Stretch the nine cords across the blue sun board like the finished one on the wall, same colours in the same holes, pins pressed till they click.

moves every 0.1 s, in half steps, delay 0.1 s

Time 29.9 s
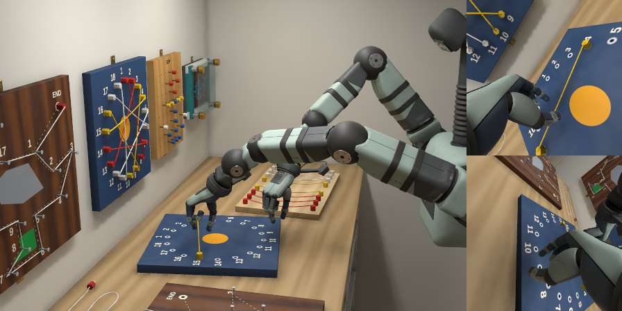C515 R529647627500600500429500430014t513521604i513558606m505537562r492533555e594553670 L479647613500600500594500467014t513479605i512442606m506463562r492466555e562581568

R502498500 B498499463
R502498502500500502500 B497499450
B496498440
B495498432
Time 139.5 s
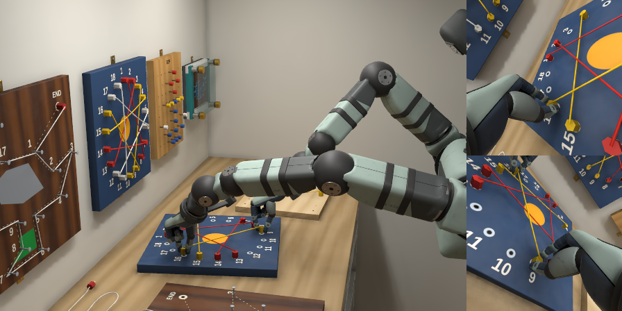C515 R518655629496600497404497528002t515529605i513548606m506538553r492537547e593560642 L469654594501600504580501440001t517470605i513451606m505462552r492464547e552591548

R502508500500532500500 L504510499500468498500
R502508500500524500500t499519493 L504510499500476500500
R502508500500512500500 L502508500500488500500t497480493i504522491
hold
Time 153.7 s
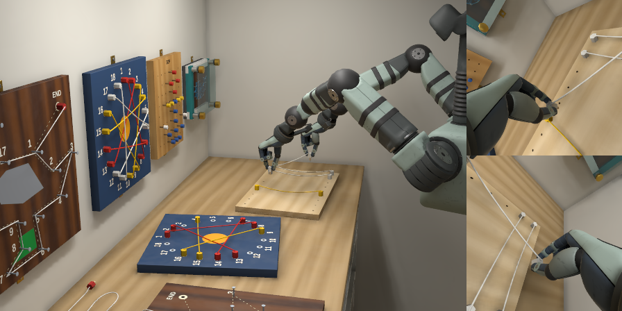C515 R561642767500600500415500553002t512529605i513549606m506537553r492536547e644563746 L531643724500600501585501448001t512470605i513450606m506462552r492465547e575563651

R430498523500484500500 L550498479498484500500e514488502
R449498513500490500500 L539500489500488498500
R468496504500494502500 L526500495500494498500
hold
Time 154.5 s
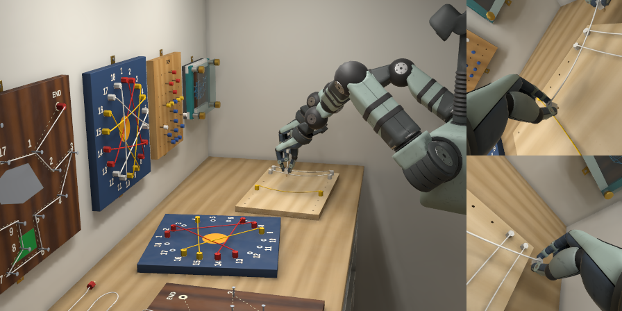C515 R546642772500600500410500543002t512529605i513549606m506537553r492536547e635570745 L541642721500600500590500457001t512470605i513450606m506462552r492465547e578560651

hold
hold
B499503504
B498512518
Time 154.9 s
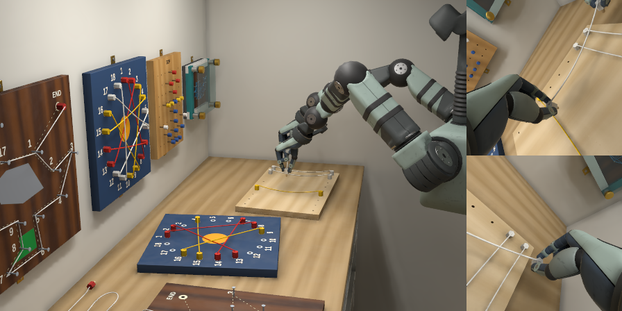C515 R546642772500600500410500543002t512529605i513549606m506537553r492536547e635570744 L541643721500600500590500457001t512470605i513450606m506462552r492465547e578560651

B495525536
B493536552
B491541561
B491541562
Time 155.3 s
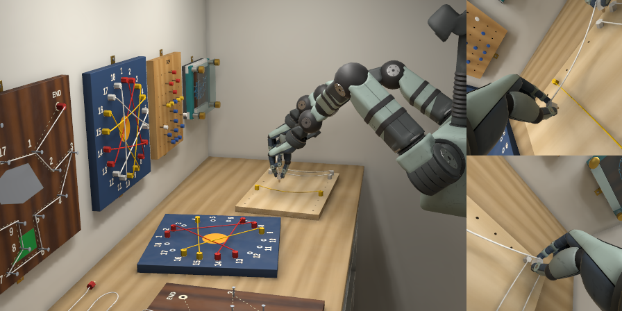C515 R529643747500600500405500532002t512529605i513549606m506537553r492536547e617570727 L529643696500600500595500467001t512470605i513450606m506462552r492465547e574560626

L506498501 B492536554
B494526539
B497514520
B500508512
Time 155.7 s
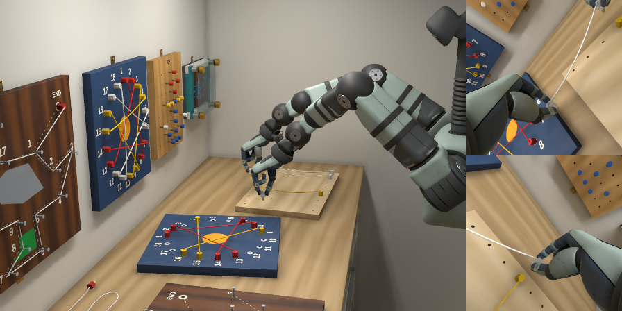C515 R512642712500600501402500519002t512529605i513549606m506537553r492536547e604570709 L519642661500600501598500481001t512470605i513450606m506462552r492465547e573560604

B502513520
R500500500 B502525539
B502536555
B502541562
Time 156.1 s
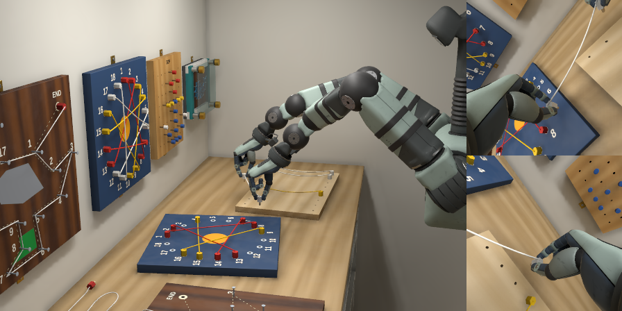C515 R503643697500600499401500511002t512529605i513549606m506537553r492536547e593570695 L515643647500600499599500489001t512470605i513450606m506462552r492465547e572560587

B502541561
B502535552
B501525538
B501511519
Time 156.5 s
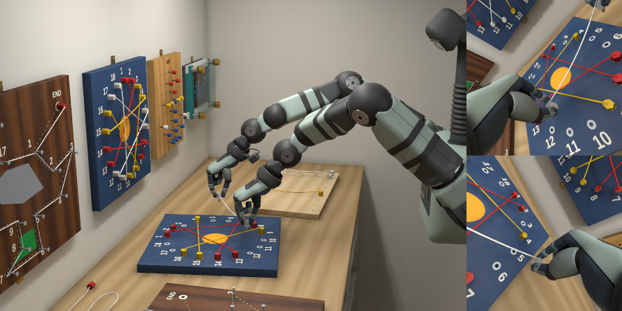C515 R487642652500600501400500494002t512529605i513549606m506537553r492536547e578570670 L507643604500600501600500506001t512470605i513450606m506462552r492465547e574560561

hold
hold
hold
hold
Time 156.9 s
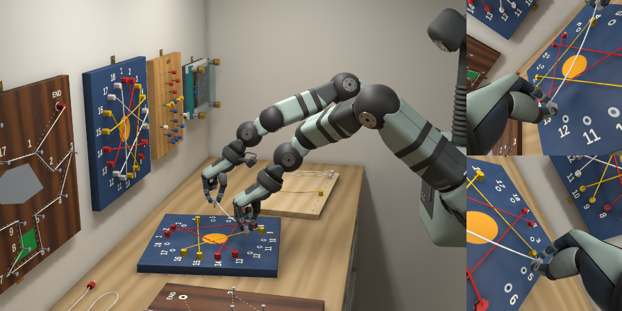C515 R487642650500600500400500493002t512529605i513549606m506537553r492536547e577570670 L507643603500600500600500507001t512470605i513450606m506462552r492465547e574560560

hold
hold
hold
hold
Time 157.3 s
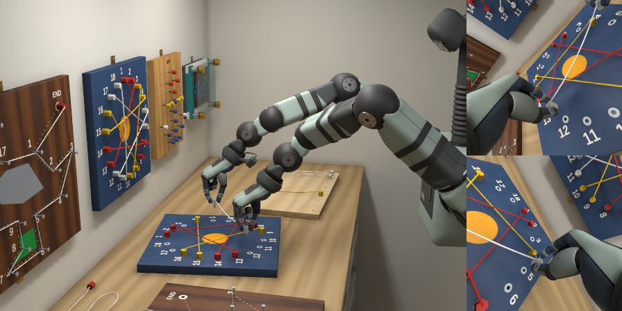C515 R486642648500600500400500492002t512529605i513549606m506537553r492536547e577570669 L507643601500600500600500507001t512470605i513450606m506462552r492465547e574560560

hold
hold
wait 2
R502500502498500502500 L505500495
R501502506 L509502491502500502500
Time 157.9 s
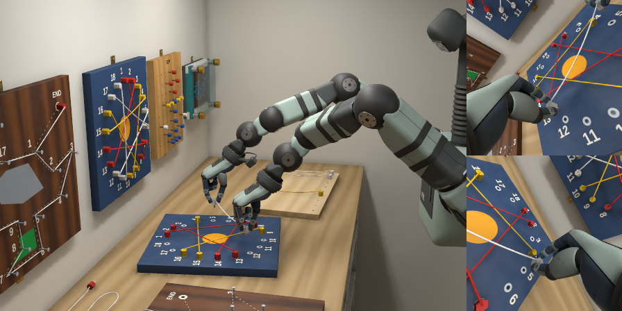C515 R486642649500600500400500492002t512529605i513549606m506537553r492536547e577570670 L507643602500600500600500507001t512470605i513450606m506462552r492465547e574560560

R501508510496502503500 L514508486504500503500
R502518514495502505500 L516514484504500503500
R502528512495500505500 L512522486503500504500
R501532508496500503500 L507526491
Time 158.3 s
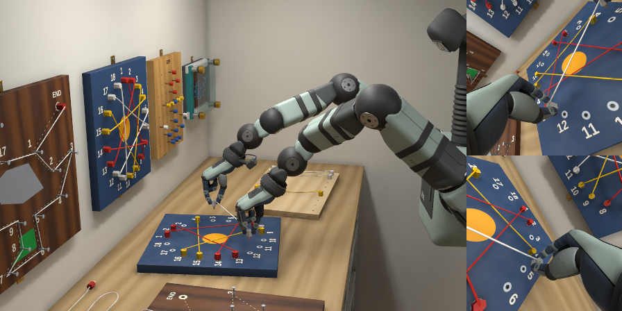C515 R486645651497600497400497493002t512529605i513549606m506537553r492536547e577572673 L510645599498600503600502507001t512470605i513450606m506462552r492465547e574560556

R501530504 L505526495
R500524500 L504522497
R502514498 L504512499
L502504500
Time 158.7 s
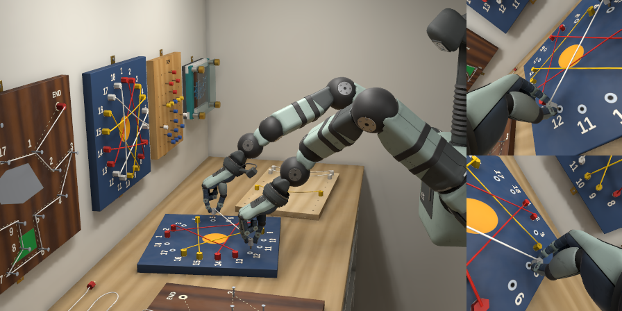C515 R486651651497600496400496493002t512529605i513549606m506537553r492536547e575574674 L510650598497600503600502507001t512470605i513450606m506462552r492465547e572562556

R504500499
L502500500
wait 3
R502500500t502517494i503484494 L504500497t502484494i503516494r499499500
R500502502 L501502496
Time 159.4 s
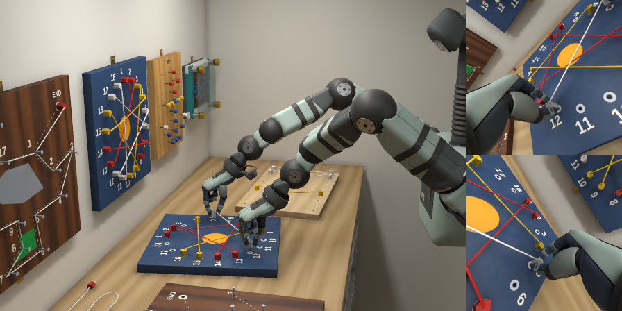C515 R486652651497600496400496493002t512529605i513549606m506537553r492536547e575575674 L510651598497600503600502507001t512470605i513450606m506462552r492465547e572562556

R498504502 L499504496
R498506502 L499506496
R498506502 L499506496
R500506502 L500506498
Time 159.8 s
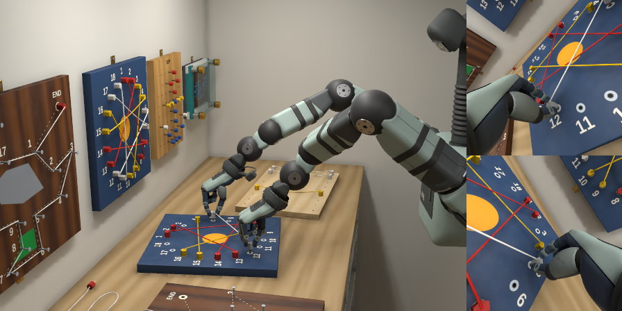C515 R485653652497600496400496493002t512529605i514549606m506537553r492536547e574576674 L510652598497600503600502507001t512469605i514449606m506462552r491464547e571563556

R502508500 L502506500
R502508500 L502506500
R502508500 L502506500
R502508500
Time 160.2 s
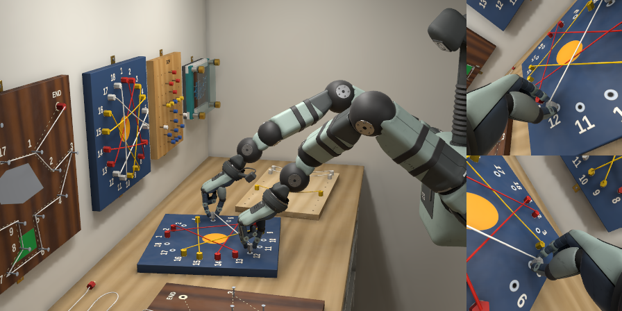C515 R485654652496600496400496493002t512529605i514549606m506537553r492536547e574576674 L510653598497600503600503507001t512469605i514449606m506462552r491464547e571563556

hold
hold
hold
Rt503518494
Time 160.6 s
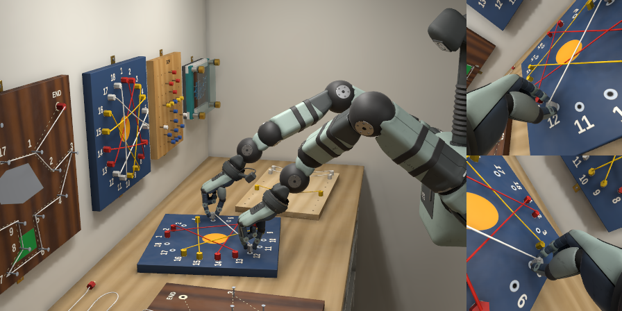C515 R485654652496600496400496493002t512529605i514549606m506537553r492536547e574576674 L510653598497600503600503507001t512469605i514449606m506462552r491464547e571564556

hold
hold
hold
hold
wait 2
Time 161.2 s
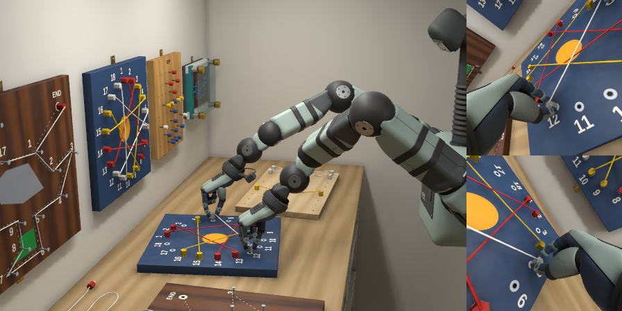C515 R485654652496600496400496493001t512529605i514549606m506537553r492536547e574576674 L510653598497600503600503507001t512469605i514449606m506462552r491464547e571564556

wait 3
Lt503484494
hold
hold
Rt504519493i502483493 L500502498t503483494i502517493
R502508500500502500500t504520493i502482493 Lt503482493i502518493
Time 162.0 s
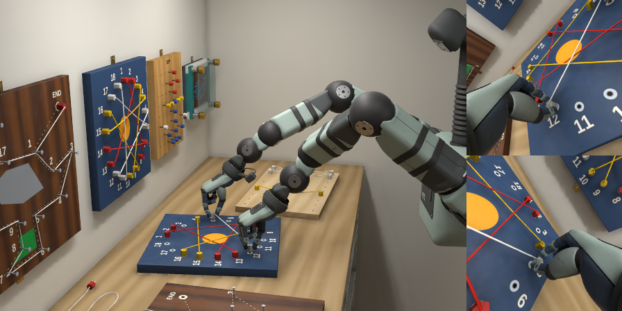C515 R485654652496600496400496493001t512529605i514549606m506537553r492536547e574576674 L510653598497600503600502507001t513469605i514449606m506462552r491464547e571564556

R502508502500510500500 L500504498502492500500
R504508501500518500500 L500506498502482500500
R502508500500524500500 L500506500500474500500
R502508500500528498500 L500506500500472500500
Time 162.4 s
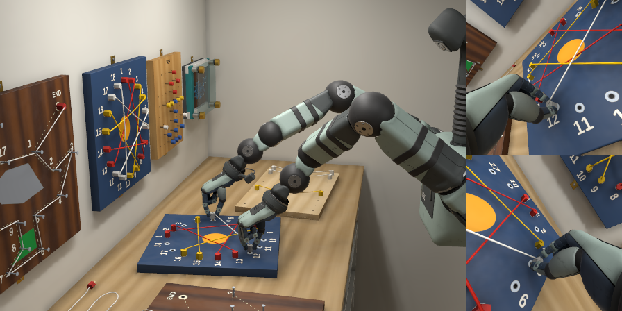C515 R485654652495600496400495502001t514530605i513550606m506537553r492536547e574576672 L510654597497600503599502515001t513469605i513449606m506462552r491464547e571564559

R502508500500522498500 L500506500500480500500
R502508500 L500506498500490500500
R502508502502494500500 L502506498498504500500
R502508502502482500500 L502506498500518500500
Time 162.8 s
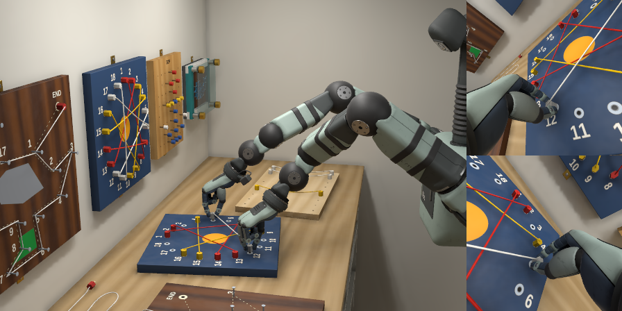C515 R485654652495600496401496513001t514530605i513550606m506537553r492536547e574576670 L510654598496600503596503526001t513469605i513449606m506462552r491464547e570565562

R502508502500472498500 L500506498500528500500
R502510502500464498500t500519493i503480492 L500506498500536500500
R502510502500462500500 L500506498500538500500
R502510502500462500500 L502508498500536500500t500482493i504519492
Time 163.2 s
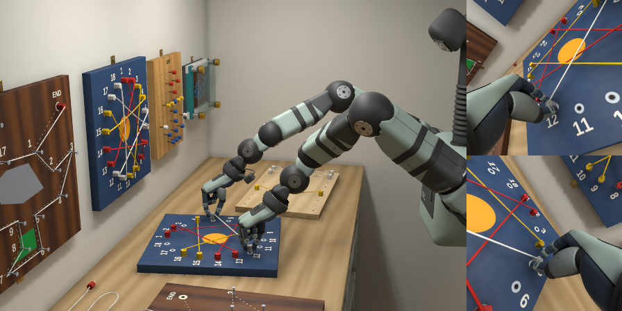C515 R485654652496600496400496492001t514530605i518550606m506537553r492536547e574577675 L510654597497600504600503505000t515469605i513449606m506462552r491464547e571564554

R502508500500468498500t502518493i497480491 L502508498500530500500
R502508500502478498500t507518493i496481491 L500508500500522500500
R502508502500494500500 L500504502500506500500i493515494
R503508504500512500500t512518493i500481491 L502502502500490500500
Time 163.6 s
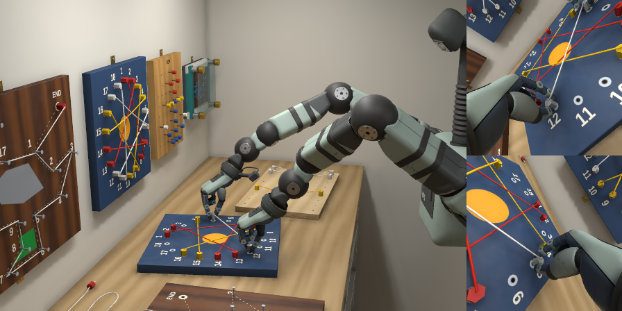C515 R485655652497600495404496473000t507531604i515548606m506537553r492536547e574578677 L509655597497600504599503487000t507464603i525455604m506462552r491464547e570564550

R503508506500526500500i503483493 L502502500500476500500
R502508502500532500500 L499504496500468498500t509486495i497517493
R502508498500524500500 L501504494498474498500
Rt503520492i497481491 L501504494
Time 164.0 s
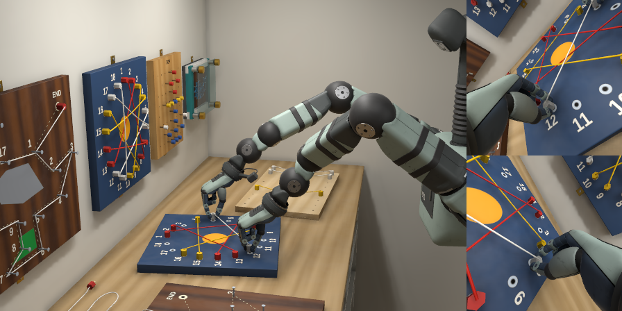C515 R485655653496600495401495491001t515529605i521548606m506537553r492536547e574577675 L509655598497600504600503503000t504467603i514450606m506462552r491464547e570564556

R504506497502504498500t504520492i496480490
L501504494500498500500
Rt507520493i501481492
Ri503483493
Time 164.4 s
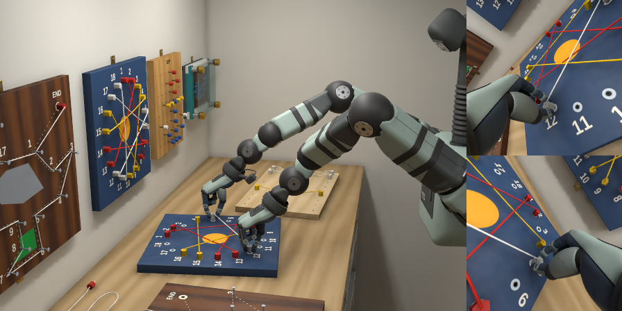C515 R485655652496600496400496493002t515529605i513548606m506537553r492536547e574576674 L509655598497600504600503507000t507469604i513450606m506462552r491464547e570564556

Rt502516495i502488496 Lt505486495i502514495
Rt498505498i499495498 L501504496t502495499i501505499
Rt497499500i494500500 Lt500501500i500499500
R502506498
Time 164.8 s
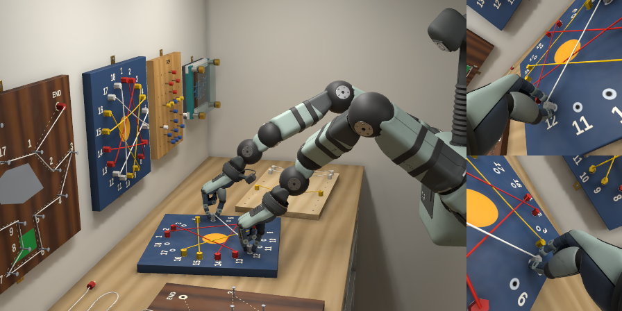C515 R485655652496600496400496494003t516528605i514550606m506537553r492536547e574577674 L509655598497600503600503507001t507469604i513449606m506462552r491464547e570564556

Rt499499500i500500499 Lt500501500
Rt499499500i499500499 Li500500499
Rt499498499i499503499 Lt500503500i499497500
Rt499495499i499507499m500499502r500499502 Lt502507500i499494500m500501502r500501502
